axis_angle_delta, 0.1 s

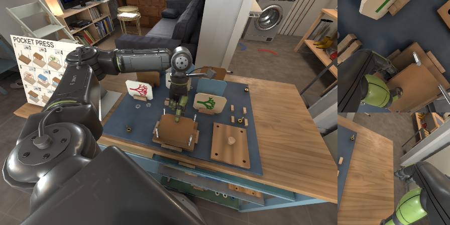R 457 -158 296, 0 0 -100, 100 0 0, 96, tips 15 -12 123, 21 106 124, 4 106 125, -13 107 122, -28 104 102. L 352 210 62, -71 -28 -65, -62 -20 76, 8, tips 15 -35 124, 24 -58 125, 6 -57 125, -10 -42 56, -22 -42 51. Base. Head 38 50. Camera 83 47 481, 50 39 -77, 61 -79 0

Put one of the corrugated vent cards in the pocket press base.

right position: 0.0 0.0 0.0
left position: 0.9 0.3 -0.9; rotation: 0.35 -0.94 0.00 2.7; gripper: 1.6; thumb: 0.0 0.3 0.0; index: 0.0 -0.4 0.0; middle: 0.0 -0.6 0.0; ring: 0.0 0.1 0.6; little: 0.0 0.2 0.5
base: 0.0 0.0 0.0
